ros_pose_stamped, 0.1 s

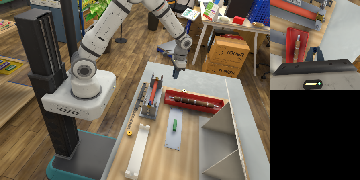R 513 248 127, 1 1 -100, -37 93 1, 12. Base. Camera 439 -695 733, -13 77 -63, 97 23 7
pose: {position: {x: 0.5127, y: 0.2476, z: 0.1268}, orientation: {x: -0.187, y: 0.982, z: 0.003, w: 0.004}}
gripper: {position: 0.0118}
base: {forward: 0.0000, left: 0.0000, turn_left: 0.000}

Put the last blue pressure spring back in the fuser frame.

pose: {position: {x: 0.4658, y: 0.2405, z: 0.1537}, orientation: {x: -0.187, y: 0.982, z: 0.003, w: 0.002}}
gripper: {position: 0.0088}
base: {forward: 0.0001, left: 0.0000, turn_left: 0.000}
